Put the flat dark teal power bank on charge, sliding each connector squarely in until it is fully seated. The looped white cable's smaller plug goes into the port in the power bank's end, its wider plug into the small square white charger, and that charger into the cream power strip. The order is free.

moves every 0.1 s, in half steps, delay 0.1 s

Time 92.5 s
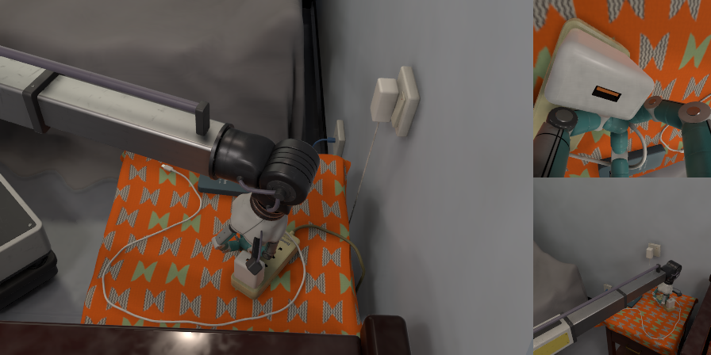C547 R504695389474595518422469554005t500498629i514505632m486504632e496637388

R500444500t500502499e504454498
R500442500e505454496
R500444500e503454497
R500452500i489497494m510498494e496454502
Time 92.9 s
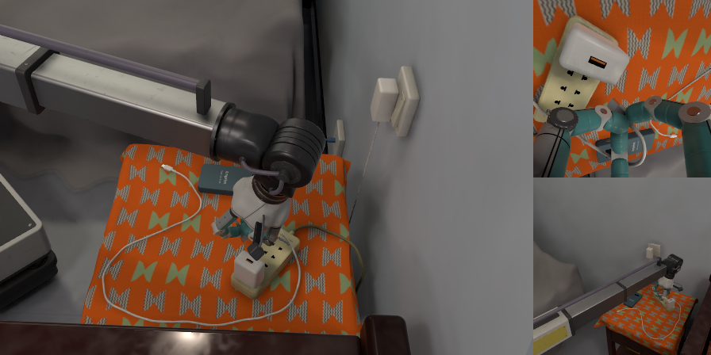C547 R504685389473595519422468554004t500499629i514505633m486504632e497628388

R500468500e495466502
hold
R500500500t500501500
hold
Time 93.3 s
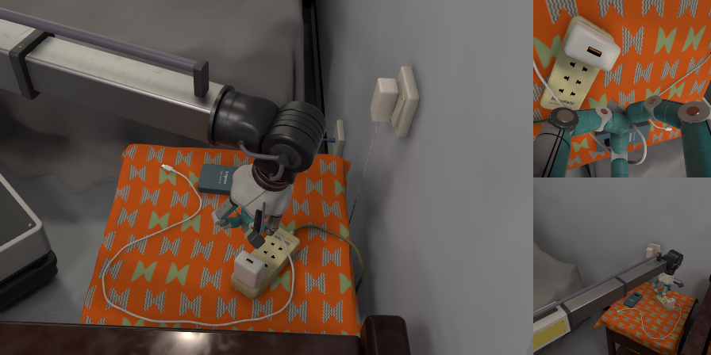C547 R504679389475595518422469554004t500499629i514504633m486504632e496621388

hold
hold
R498498496503514497500
R499498494506528495500
R500498491508536494500
